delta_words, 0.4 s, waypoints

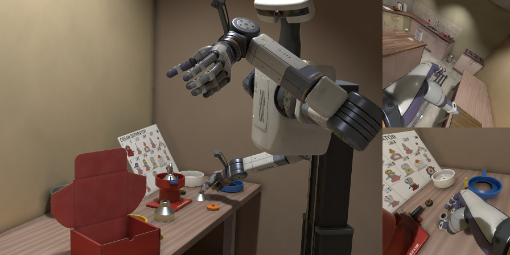R 71 681 2282, -72 69 9, 12 0 99, 22, tips 15 21 124, 15 72 125, 6 43 74, -10 40 66, -22 39 59. L -19 97 1116, -84 46 -29, -33 -1 94, 96, tips 15 12 123, 21 -106 124, 4 -106 125, -13 -107 122, -28 -104 102. Base. Camera 723, 1 18 98, 100 -3 0

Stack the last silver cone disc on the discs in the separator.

R left 3 down 11 tipaway 0 close 8t500506500i500495501m500500501r500500501l500500501 L right 0 B500500500
